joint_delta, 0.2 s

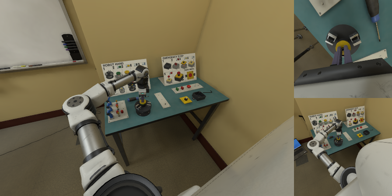R joints -18 96 88 88 -96 -93 44, 746 -244 967, 0 1 -100, 92 -40 0, 8. Torso joints 653. Base. Head -26 41. Camera 246 -37 1453, 68 -33 -65, -44 -90 0

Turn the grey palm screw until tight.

R501497493499505495794492 T497 B500500500 E501500
